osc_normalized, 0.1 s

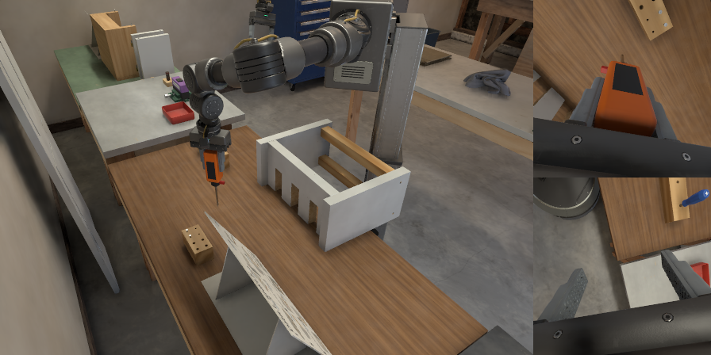R 472 -294 429, -1 37 -93, 68 68 27, 88. L 417 482 284, 0 -1 -100, 100 -2 0, 42. Base. Camera 19 1371 937, 20 -78 -59, -97 -25 -1

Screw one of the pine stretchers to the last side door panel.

[0.000, 0.000, 0.000, 0.000, 0.000, 0.000, -0.60, 0.011, 0.011, -0.004, 0.000, 0.000, 0.000, 0.42, 0.000, 0.000, 0.000]
